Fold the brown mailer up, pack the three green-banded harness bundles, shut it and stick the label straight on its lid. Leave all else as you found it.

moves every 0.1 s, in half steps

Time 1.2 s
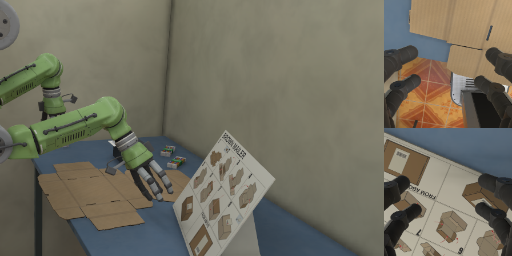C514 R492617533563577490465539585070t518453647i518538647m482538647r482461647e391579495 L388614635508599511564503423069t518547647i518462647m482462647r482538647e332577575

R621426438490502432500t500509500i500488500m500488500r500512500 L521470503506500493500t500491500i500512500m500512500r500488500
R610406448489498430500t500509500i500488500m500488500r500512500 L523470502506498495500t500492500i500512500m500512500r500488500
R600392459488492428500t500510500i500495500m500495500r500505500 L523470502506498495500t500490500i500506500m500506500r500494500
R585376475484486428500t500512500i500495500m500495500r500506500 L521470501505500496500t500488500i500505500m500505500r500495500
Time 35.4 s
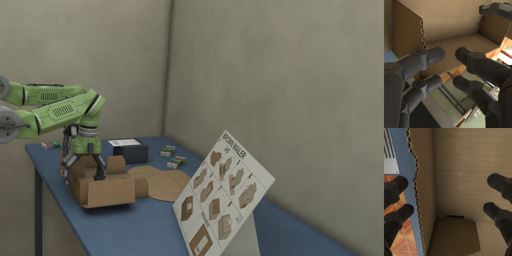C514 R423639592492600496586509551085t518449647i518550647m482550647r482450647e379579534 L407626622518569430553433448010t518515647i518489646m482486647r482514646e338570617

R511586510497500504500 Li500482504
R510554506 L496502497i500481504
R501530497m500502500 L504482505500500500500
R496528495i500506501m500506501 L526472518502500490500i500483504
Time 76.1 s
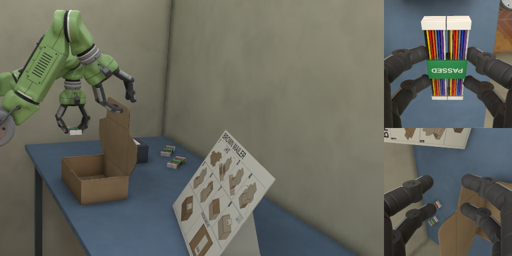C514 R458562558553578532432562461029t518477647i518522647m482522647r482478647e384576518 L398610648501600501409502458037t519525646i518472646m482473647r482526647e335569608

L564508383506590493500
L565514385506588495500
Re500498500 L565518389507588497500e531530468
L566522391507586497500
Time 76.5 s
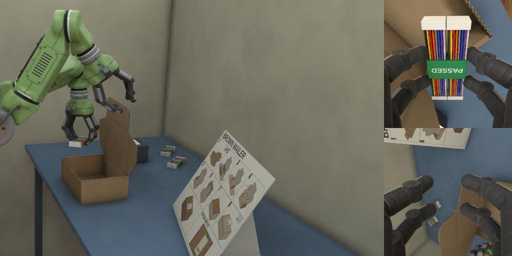C514 R458562558553578532432562461029t518477647i518522647m482522647r482478647e384575518 L414613622506600504404505527037t519525646i518472646m482473647r482526647e339574600

L564524397510586498500
L558522404510586498500
L552520413510582498500
L539516433508566498500
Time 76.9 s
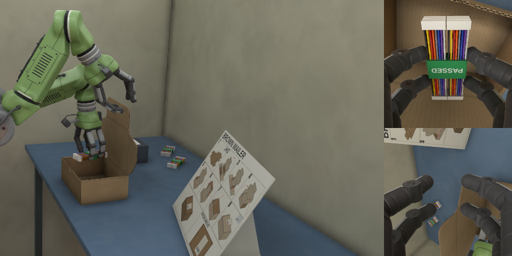C514 R458562558553578532432562461029t518477647i518522647m482522647r482478647e384575518 L427618603510599507435501576037t519525646i518472646m482473647r482526647e346579594

L525510455505546497500
L512504479504524498500
L502500495
L498498501499502498500
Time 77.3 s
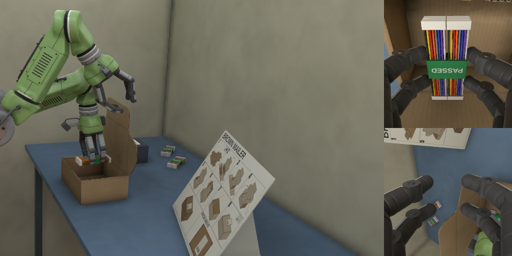C514 R458562558553578532432562461029t518477647i518522647m482522647r482478647e384575518 L429619599511599508448499585037t519525646i518472646m482473647r482526647e349579591

hold
hold
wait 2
L496498502
hold
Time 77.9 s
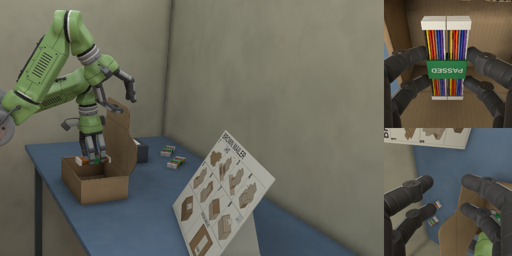C514 R458562558553578532432562461029t518477647i518522647m482522647r482478647e384575518 L429619599512599507448500586037t519525646i518472646m482473647r482526647e348580592

L497500504
hold
hold
hold
L504516503
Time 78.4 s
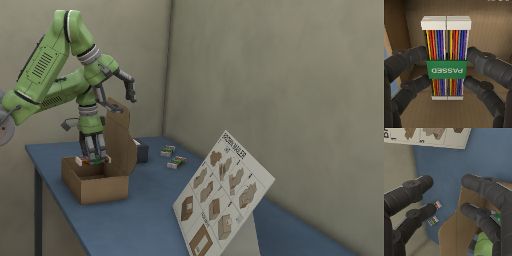C514 R458562558553578532432562461029t518477647i518522647m482522647r482478647e384575518 L429619600512599507448500586037t519525646i518472646m482473647r482526647e348580592

L510540506
L514562511
L517574512
L513580509
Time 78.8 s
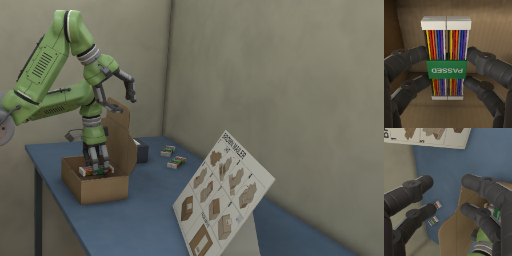C514 R458562558553578532432562461029t518477647i518522647m482522647r482478647e384575518 L432630601511599507448500586037t519525646i518472646m482473647r482526647e349583592

L507578506
L501564502
L498546501t500490497i500516496m500517495r500485496
L497524499t500497499i500505499m500506499r500495499
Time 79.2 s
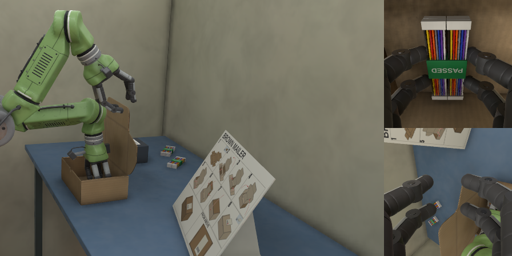C514 R458562558553578532432562461029t518477647i518522647m482522647r482478647e384575518 L434644602512599507448500586037t519525646i518472646m482473647r482526647e349586593

Lt500501500i500499500m500499500r500501500
L498500501t500501500r500501500
Lt500501500i500498500m500498500r500501500
Lt500502500i500498500m500498500r500502500
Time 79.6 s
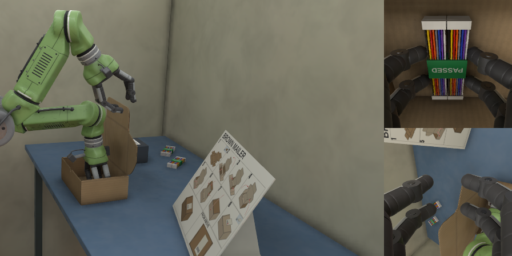C514 R458562558553578532432562461029t518477647i518522647m482522647r482478647e384575518 L434645602512599507448500586042t519527647i518470647m482471647r482529647e349587593

Lt500506500i500495500m500495500r500505500
L497498499t500505500i500494500m500496500
Li500496500m500498500r500503500
Li500499500
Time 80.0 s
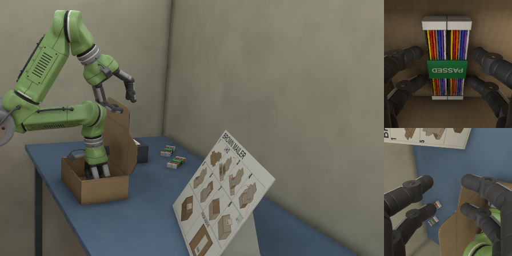C514 R458562558553578532432562461029t518477647i518522647m482522647r482478647e384575518 L434645602512599507448500586052t519533647i518465646m482467647r482533647e349587593

L498494501t500503500i500499500m500497500r500503500
L498470501t500506500i500497500m500495500r500506500
L498438501r500505500
L497402499
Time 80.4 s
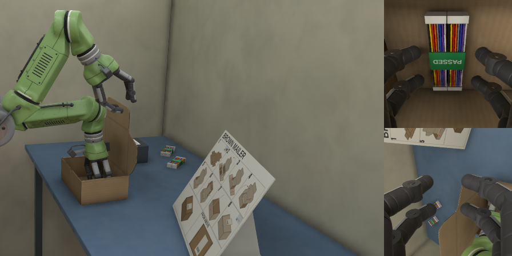C514 R458562558553578532432562461029t518477647i518522647m482522647r482478647e384575518 L434641602512599507448500586057t519537647i518463646m482464647r482536647e349585593

L497378499501496502500e519462502
L500362500499486503500e531452501
L500358500499474503500
L500356500498466501500
